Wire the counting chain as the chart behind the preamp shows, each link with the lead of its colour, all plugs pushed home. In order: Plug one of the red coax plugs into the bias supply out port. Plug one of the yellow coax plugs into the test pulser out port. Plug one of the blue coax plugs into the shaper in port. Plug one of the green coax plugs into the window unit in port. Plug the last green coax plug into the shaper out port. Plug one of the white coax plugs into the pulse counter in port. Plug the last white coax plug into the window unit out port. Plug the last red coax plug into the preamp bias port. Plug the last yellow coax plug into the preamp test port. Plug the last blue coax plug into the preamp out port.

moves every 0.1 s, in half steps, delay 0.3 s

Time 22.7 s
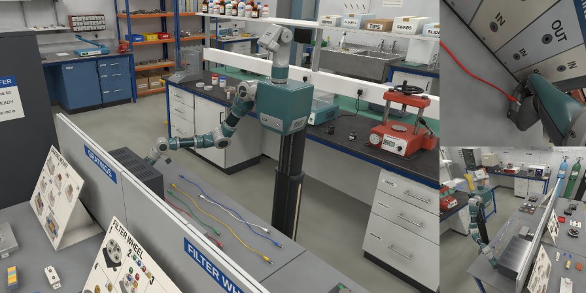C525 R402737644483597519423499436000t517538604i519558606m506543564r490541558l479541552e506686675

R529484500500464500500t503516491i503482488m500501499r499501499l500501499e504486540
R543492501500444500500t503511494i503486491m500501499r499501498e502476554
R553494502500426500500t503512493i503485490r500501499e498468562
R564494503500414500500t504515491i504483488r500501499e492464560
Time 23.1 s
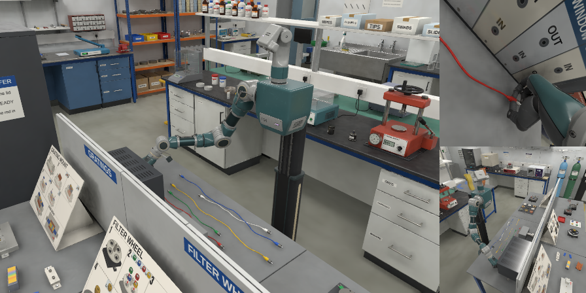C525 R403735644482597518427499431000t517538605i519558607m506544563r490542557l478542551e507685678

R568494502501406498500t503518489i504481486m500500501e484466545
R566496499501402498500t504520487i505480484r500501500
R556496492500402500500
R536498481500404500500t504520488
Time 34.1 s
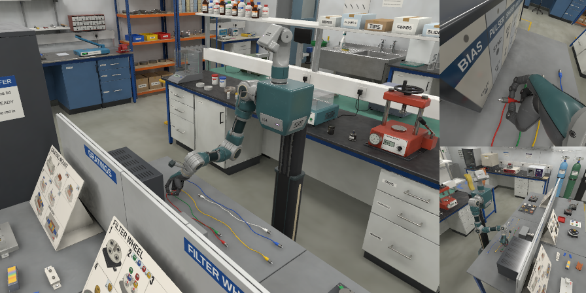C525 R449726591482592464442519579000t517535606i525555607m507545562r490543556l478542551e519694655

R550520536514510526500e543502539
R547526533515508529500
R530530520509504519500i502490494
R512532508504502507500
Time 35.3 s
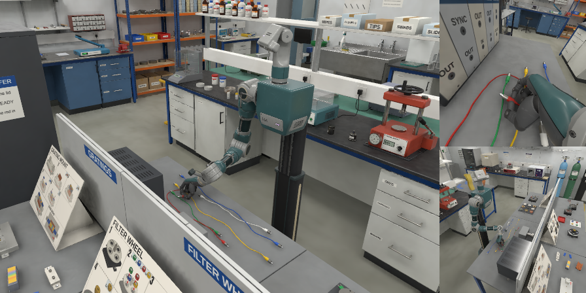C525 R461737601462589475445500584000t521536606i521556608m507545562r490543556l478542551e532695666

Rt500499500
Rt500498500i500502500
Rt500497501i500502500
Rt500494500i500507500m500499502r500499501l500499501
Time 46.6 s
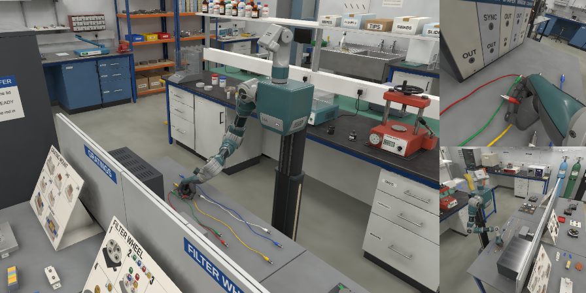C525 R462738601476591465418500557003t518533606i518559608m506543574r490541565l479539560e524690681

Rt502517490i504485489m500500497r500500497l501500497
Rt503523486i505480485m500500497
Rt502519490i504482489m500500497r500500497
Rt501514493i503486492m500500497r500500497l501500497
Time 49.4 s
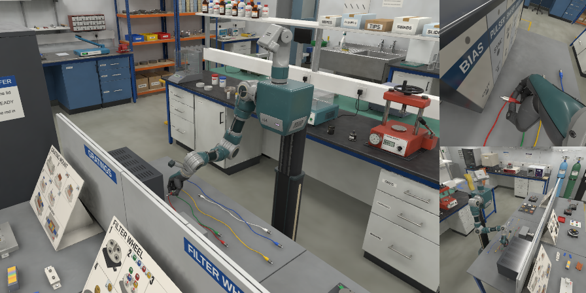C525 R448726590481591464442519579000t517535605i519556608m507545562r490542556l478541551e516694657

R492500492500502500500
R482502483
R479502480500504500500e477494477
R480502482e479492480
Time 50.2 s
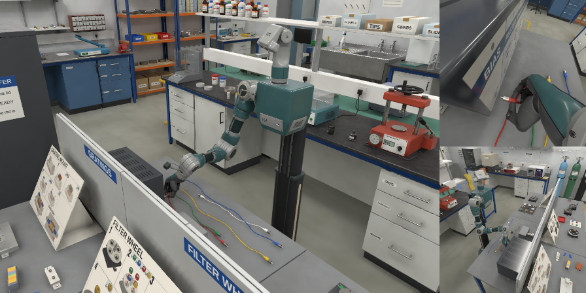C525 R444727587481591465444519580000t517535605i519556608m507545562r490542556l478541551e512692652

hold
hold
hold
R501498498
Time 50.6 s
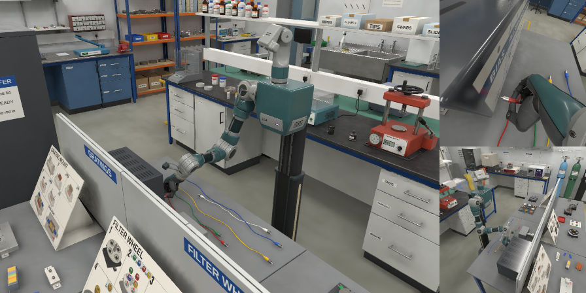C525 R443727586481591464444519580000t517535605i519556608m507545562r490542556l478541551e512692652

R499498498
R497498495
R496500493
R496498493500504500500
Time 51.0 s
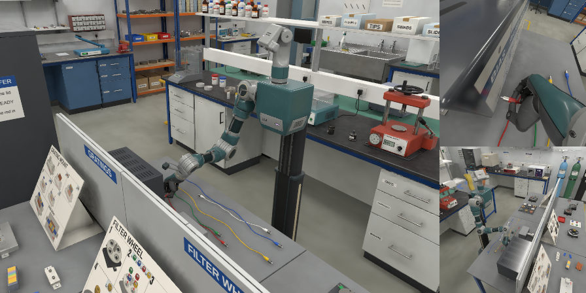C525 R443727586481591464444519580000t517535605i519556608m507545562r490542556l478541551e511692652

R494498490500506500500
R492498490500506500500t503513493i503486492l500501500
R492498490500506500500t503516492i503484490
R492496490500506500500t504518490i504482488
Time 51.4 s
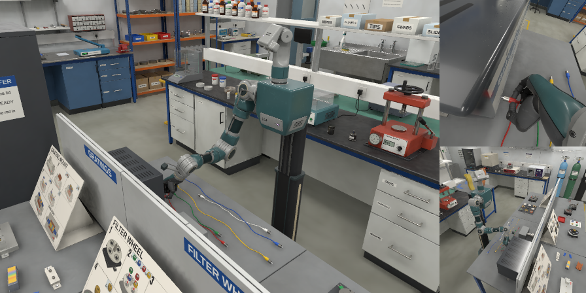C525 R442727585480591465445519581000t517535605i519556608m507545562r490542556l478541551e511692650

R493496488499504502500t505520489i505480487
R493496488499504502500t506521487i505478484
R491496487t506522486i505478483
R489496487500502500500
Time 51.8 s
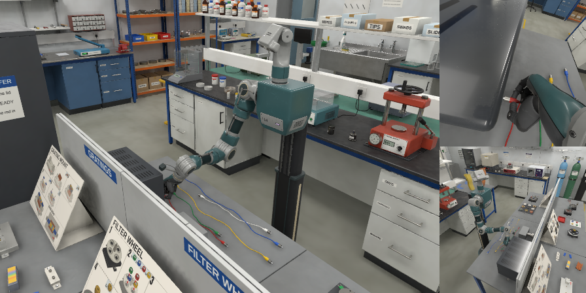C525 R441727585479592466449519584000t516536605i519556608m507545562r490542556l478542551e510692647

R490496485500502500500t506521487
R493496488
R491496487
hold
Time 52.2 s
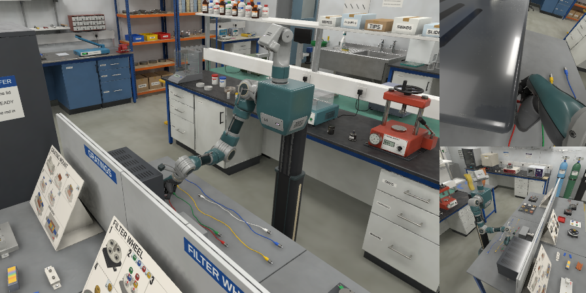C525 R440727583478592467451519585000t515537604i519556607m507545562r490542556l478542551e510691645

hold
hold
R496498491499498504500
R500498494496496507500
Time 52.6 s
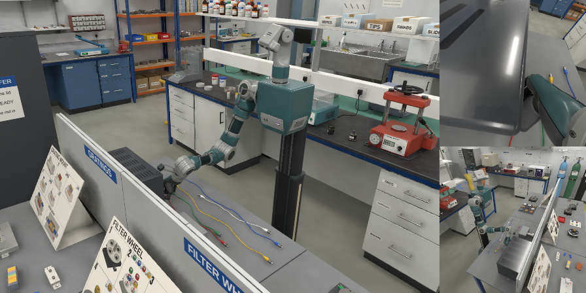C525 R440727583478592467452519586000t515537604i519556607m507545562r490542556l478542551e509691644

R501498498495494509500
R504498499496494507500
R506498502496496507500t505522486i505477484
R508498502496496507500
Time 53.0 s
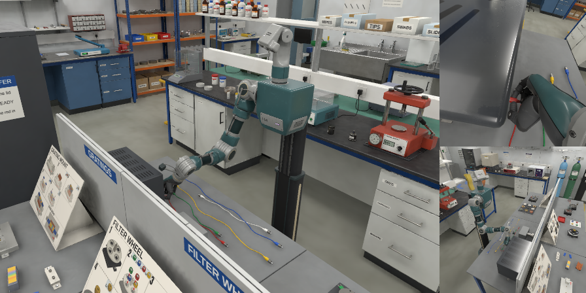C525 R440727583476591466451519585000t515537604i519556607m507545562r490542556l478542551e510692646

R508498502
R508498502499498502500t504520487i505478485r499501500
Rt504523485i505476482
hold
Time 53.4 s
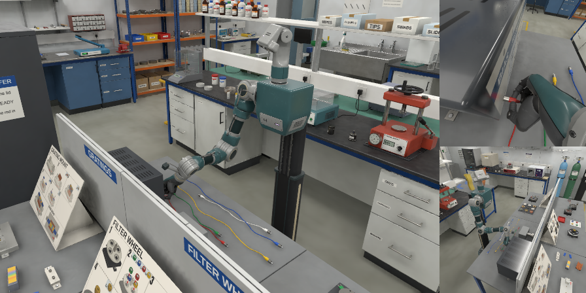C525 R440727584472588462447519582000t517537605i519556608m507545562r490542556l478542551e512693649

hold
hold
hold
hold
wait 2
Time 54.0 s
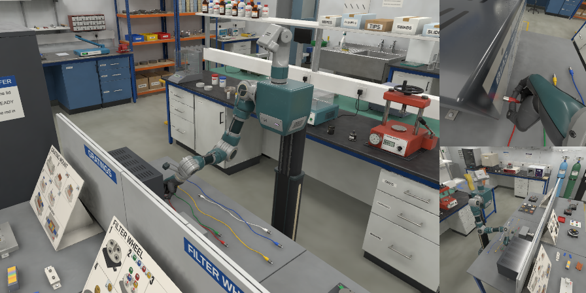C525 R440727584472588462446519582000t517537605i519556608m507545562r489543556l478542551e513693650

hold
hold
hold
hold
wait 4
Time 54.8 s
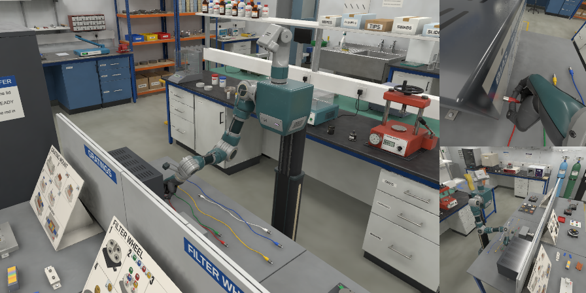C525 R440727584472588462446519582000t517537605i519556608m507545562r489543556l478542551e513693650

hold
hold
hold
hold
hold
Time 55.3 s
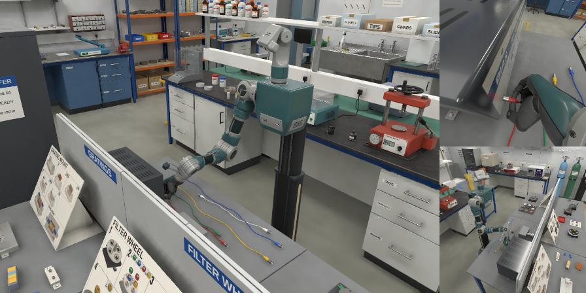C525 R440727584472588462446519582000t517537605i519556608m507545562r489543556l478542551e513693650

hold
hold
hold
hold
hold
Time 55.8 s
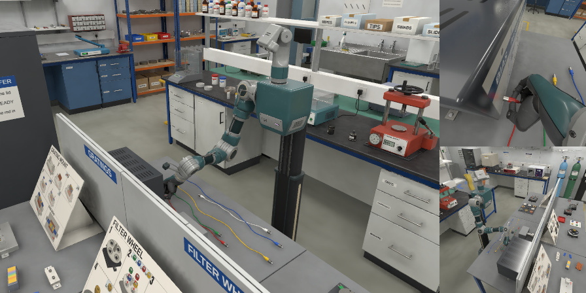C525 R440727584472588462446519582000t517537605i519556608m507545562r489543556l478542551e513693650

hold
hold
hold
hold
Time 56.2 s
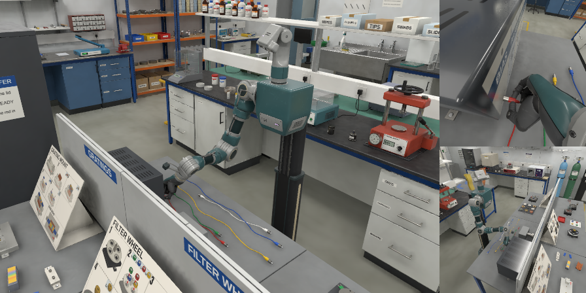C525 R440727584472588462446519582000t517537605i519556608m507545562r489543556l478542551e513693650

hold
hold
hold
hold
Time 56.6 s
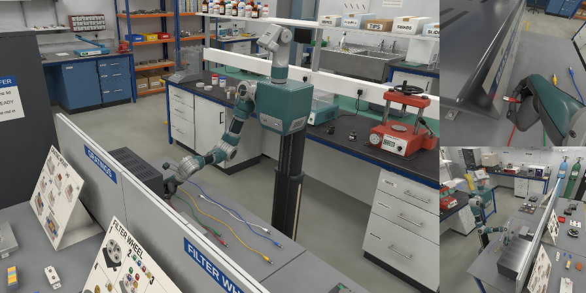C525 R440727584472588462446519582000t517537605i519556608m507545562r489543556l478542551e513693650

hold
hold
hold
hold
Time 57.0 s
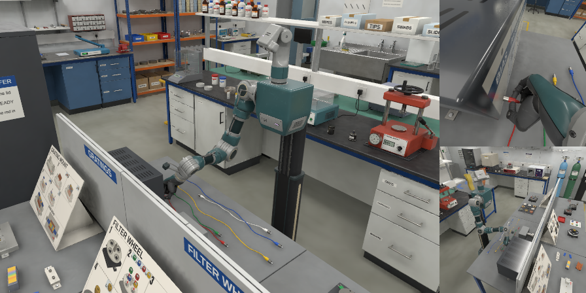C525 R440727584472588462446519582000t517537605i519556608m507545562r489543556l478542551e513693650

hold
hold
hold
hold
hold
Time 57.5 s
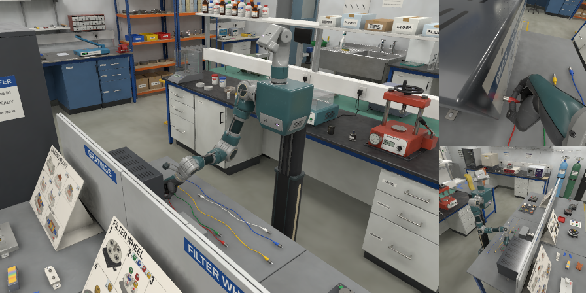C525 R440727584472588462446519582000t517537605i519556608m507545562r489543556l478542551e513693650

hold
hold
hold
hold
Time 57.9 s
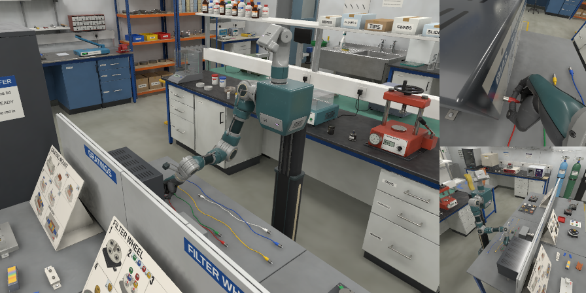C525 R440727584472588462446519582000t517537605i519556608m507545562r489543556l478542551e513693650

hold
Ri505476482
R504498501t503520487i504479485m500500502r500500501l501499501
R502498501t502509496i502491493m500499505r501498503
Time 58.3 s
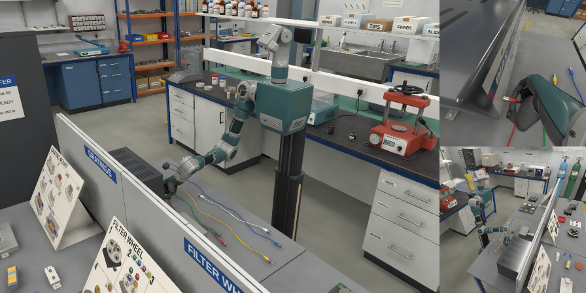C525 R440727584472588462446519582000t517537605i519556608m507545562r489543556l478542551e513693650

R502496501t501497501i499505498m500500508r500499505l501497505
R502494499t500492501i498509499m500498509r500498508l500498505
R504488501t500491501i498510499m500499507l500499504
R507482506500498500500i498507500
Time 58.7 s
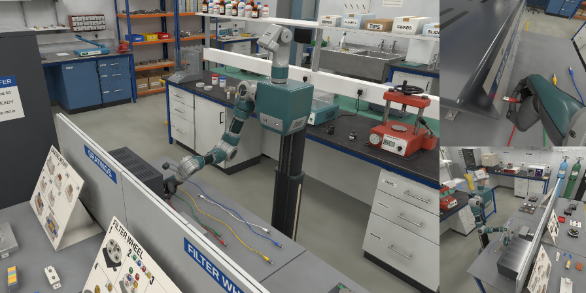C525 R440727584472588462446519582000t517536606i519556609m507545564r490543557l478541552e513693650

R511474520503490497500t500498500i500502500r500500502l501500502
R514466531508476494500e483492547
R511466544515456492500e468482572
R506472553524436488500l500500502e457470590
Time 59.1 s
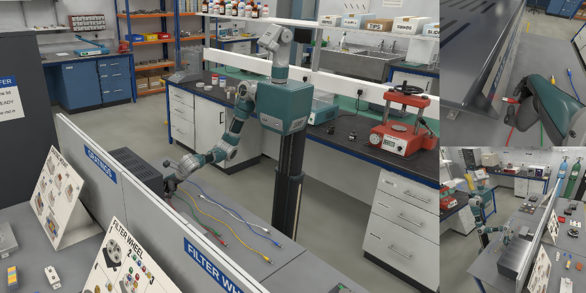C525 R441724585473588461445519581012t517528607i517567607m507543574r490541565l478539557e513693650

R506482564532420488500e450456607
R506488570538408490500e450440617
R509498573542404497500e456426619
R511506573543404503500e462414616
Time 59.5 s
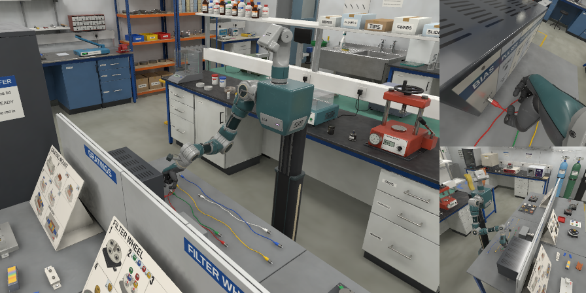C525 R443719593490593466424515564012t518528606i518566607m507543574r490541566l479539558e507689665

R514516572541408511500e471408608
R515524568535412516500
R517530560529424516500
R516530550523438516500
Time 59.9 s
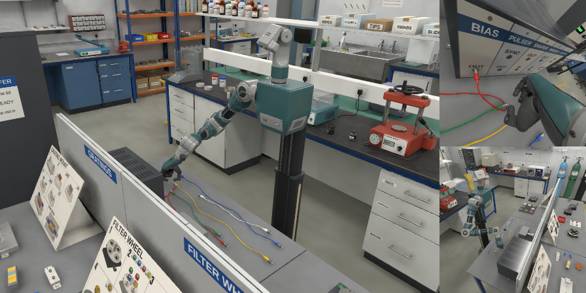C525 R445719613506600500400506495012t518528606i518566607m507543574r490541566l478539560e498674690

R511524536515454514500
R508518525508470510500
R505510512505486505500
R503502503
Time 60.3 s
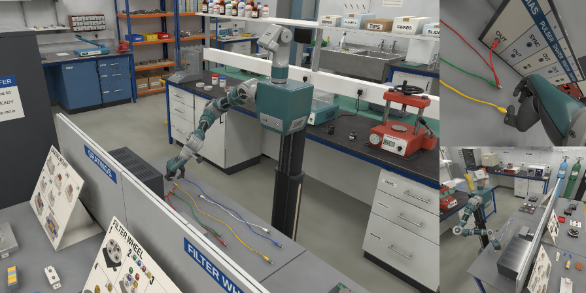C525 R448726626489598519416501446012t518528606i518566607m507543574r490541566l478539560e495657706

R501498498500500500500
hold
R502502501
R503516505500498500500
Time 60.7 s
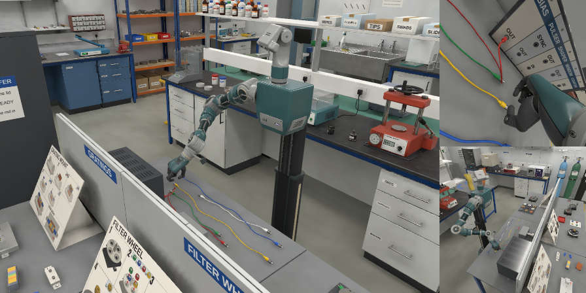C525 R448727628484596520422500438012t518528606i518566607m507543574r490541566l478539560e495652710

R504532509
R502536507500498500500
R503532503
R502528501
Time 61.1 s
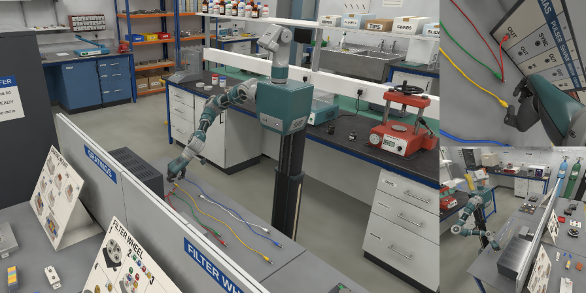C525 R448730629484597520422500437012t518528606i518566607m507543574r490541566l478539560e495652710

R502526499
R502514501
hold
R504504501i499500501
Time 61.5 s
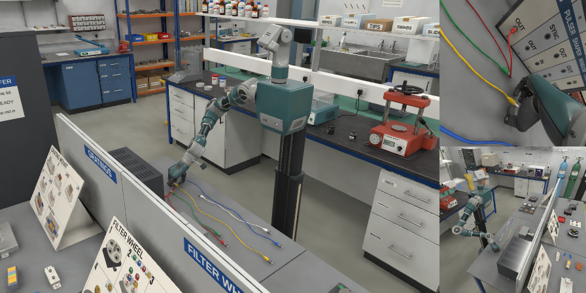C525 R448737630484597520423500437012t518528606i518566607m507543574r490541566l478539560e498656709

Rt500502500i500498501
Rt500504500i500496501
R502504501500500500500
Rt500503501i500496501
Ri500496501
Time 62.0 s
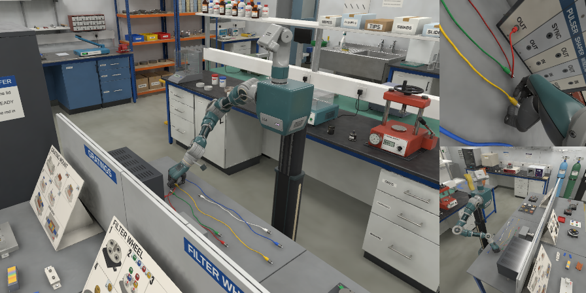C525 R448738630483597520423500436010t517529606i518565607m507543574r490541566l478539560e498657708

Rt500502500i500496501
Rt500502500i500496501
Rt500503500i500496501
Rt501498500i500500501
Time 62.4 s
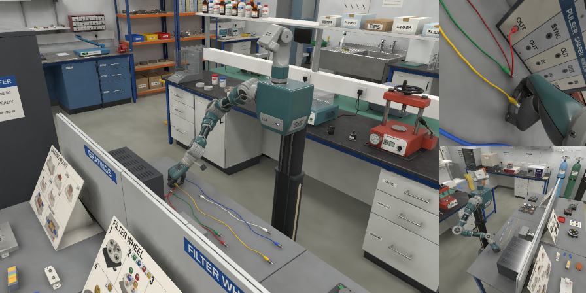C525 R448738629483597519423499436005t517532606i518561607m507543574r490541566l478539560e498657708

Rt501507496i501493496m500500499r500500499l501500499
Rt502517490i503485490m500500497r500500497l501500497
Rt503523486i504480486
Rm500500497r500500497l501500497
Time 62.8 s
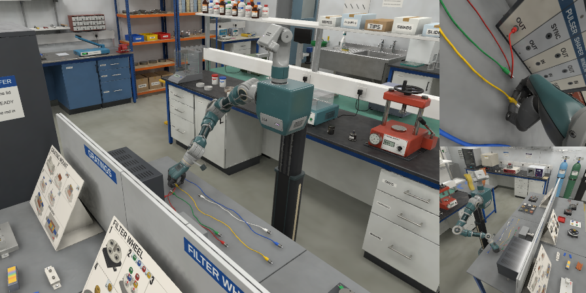C525 R448738629483597519423499436002t517533606i518558607m507543574r490541566l478539560e498657708

Rt503522486i504479486m500500497r500500497l501500498
Rt503520488m500500497l501500498
Rm500500497r500500497l500500498
Rt503520487m500500497l500500498
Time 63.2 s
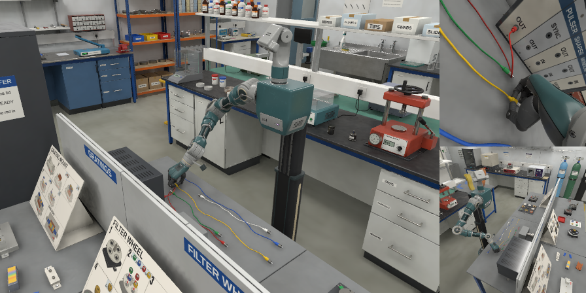C525 R448738630483597519423499436000t517537604i519557606m507543570r490541563l479539556e498657708

hold
Rm500500497r500501497l500501498
hold
hold
R506492500500496500500i505479485m500501498r500501499l500501499
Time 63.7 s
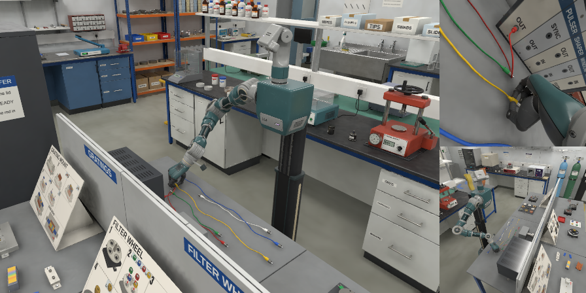C525 R448738629483597519423499436000t517537605i519557607m507543566r490540559l479539554e498657708

R507482498500490500500
R512482495499476502500t503519488i504480485r500501499l500501499
R523490492500458500500t503515492i504483489m500501499r500501498l500501499
R534494490502440501500t502510495i503487492m500501498l500501498
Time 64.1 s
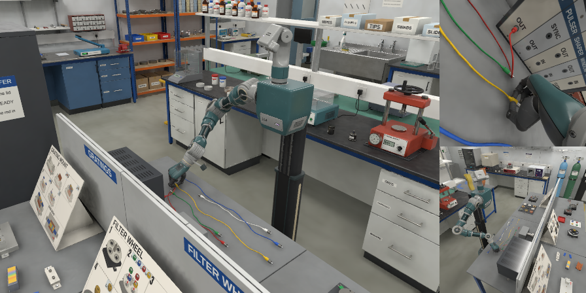C525 R448737630483597519424499436000t517537605i519557607m507544564r490541557l478540552e498657709

R539494488502426501500t501509496i502488493m500501499r499501499l500501499
R537496487501428498500t501512494i503486491
R532496488501434498500t502514491i503484489m500500501
R532498490501440498500t503518489i502481486
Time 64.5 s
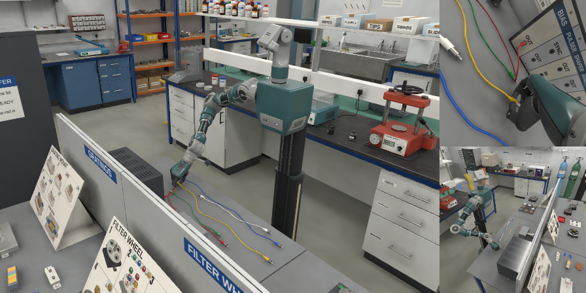C525 R452735628478597513445499416000t518537605i518557607m507545562r490543555l478542550e494647712

R523496492500452500500t504520487i504479484l501499501
R514496493500468500500t504521487
R512498495501476498500t503520488i504480485
R512500495501476498500t503516491i504483488m500500499l500501500e481482487
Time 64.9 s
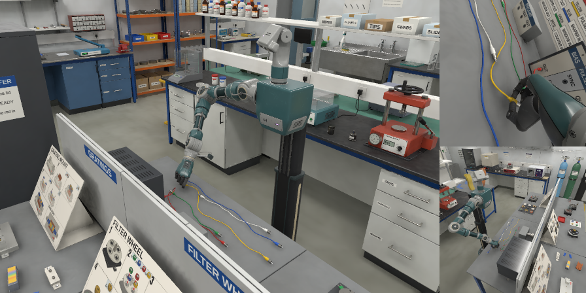C525 R459734625474597502492500400000t517537605i519557607m507545562r490543555l478542550e485635710

R512500493500476500500t502511494i503487491r500501499l500501499
R514500493500476500500t501508496i502490493
R512498493500476500500
R513498491500476500500m500500501l500499501
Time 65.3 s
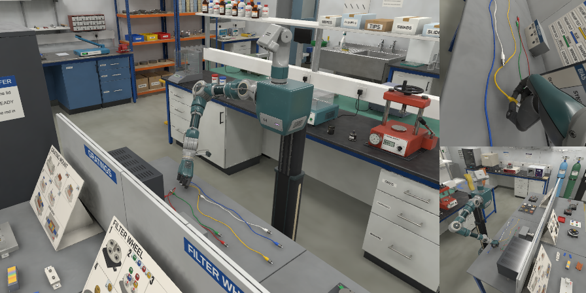C525 R461734624475597497511499401000t517537605i519557607m507545562r490543555l478542551e480630707

R512500480502464501500
R504500468502452501500
R500500463501444498500t501510495i502489493r500500501l501500500
R495500464498444499500t502512494i503487491
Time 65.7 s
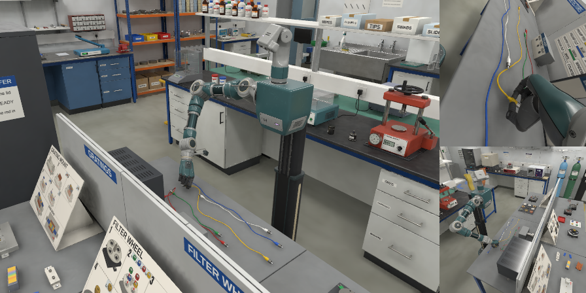C525 R461734623475597492528500404000t518536605i519557607m507545561r490544555l478543550e478629705

R491500464498446499500t502515492i503485489l501500500
R495506474500458500500t502517491i504483488
R498512485502476501500t502517490i504482487
R500510494502490501500t502515492i503484489
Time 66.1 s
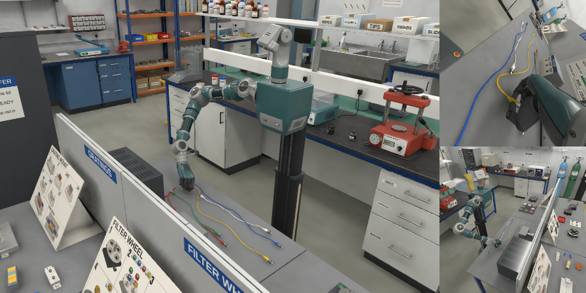C525 R461735615481597483564499423000t518536605i519557607m507545562r490544555l478542551e476637699

R502504499t501510495i502488492m500500499r500500499
Rt501508497i502490494
Rm499500500
Ri500490493m500500501
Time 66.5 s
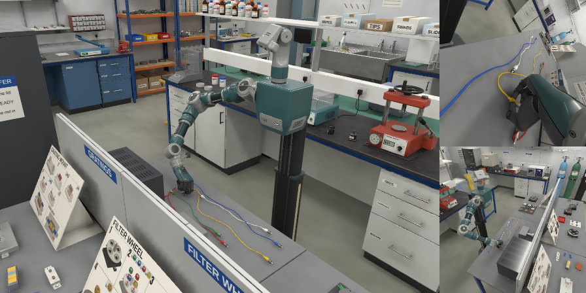C525 R460736611485597479579499438000t518536605i519557607m507545562r490544556l478542551e474642693

hold
hold
hold
hold
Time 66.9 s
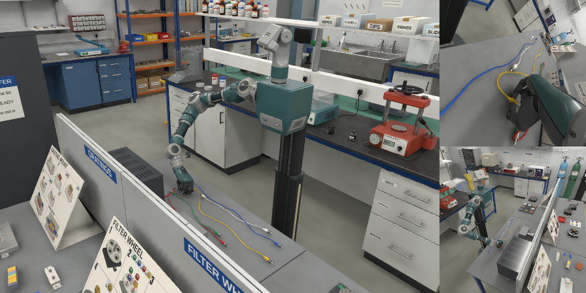C525 R460737611485597480579499439000t517536606i519557607m506545562r490544555l478542551e474642693

hold
R502498501499498502500t501505498i499494497
Rt500501500i500499500
R502496499500500500500t500499500i500501500
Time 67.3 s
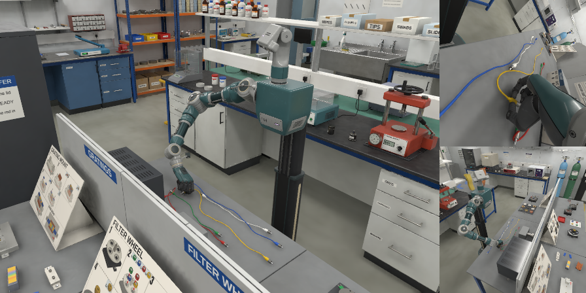C525 R460737611485597480579499438000t517536606i521556607m507545562r490544555l478542551e474642693

R502494499t500499500i501502500
R502482499t500498500i500502499
R504472501500502500500t500497501i500502499
R504466499502516499500t500493500i499507500m500499504r500499502l500499501
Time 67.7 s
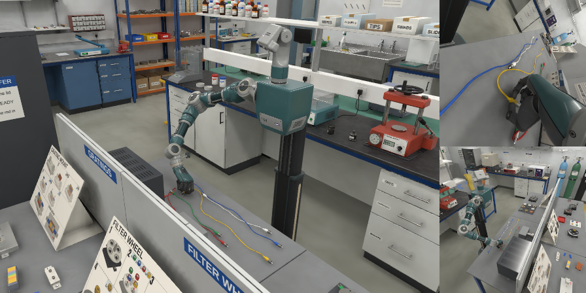C525 R460736611485597479579500439002t517534607i520557608m507545562r490544555l478542551e474642693

R505468497505536495500t500496500i498506501m500499506r500498506l501498505
R507478498506556491500r500498504l500498504
R507490498507572489500i498501500m499500506r500498506l501499506
R507496498505570489500m499500505r500500504
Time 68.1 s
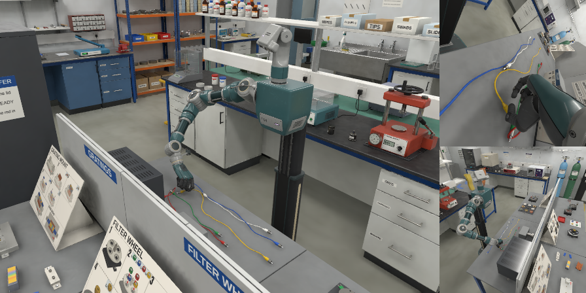C525 R460733611485597480578499437006t517532607i521560607m507545563r490544555l478542551e474639696

R504498499503560488500m500499505l501500504e508492515
R506498500503554488500r500500502
R506498500503554488500r500500502e511502513
R505496497501556490500m500500501e520516518
